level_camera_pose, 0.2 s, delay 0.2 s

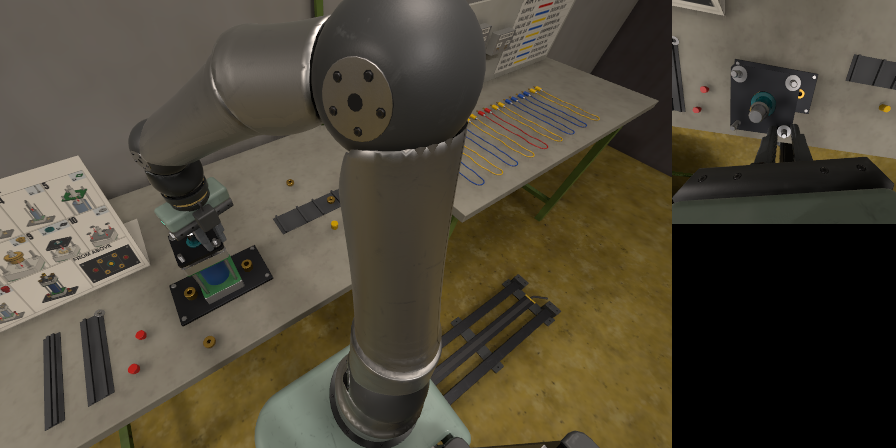R -243 475 341, 0 100 0, 68 0 74, 19. Base. Camera 678, 0 78 63, 100 0 0
R439619335500600500568500574019 B500500500

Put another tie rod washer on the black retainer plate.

R439620335500600500568500574016
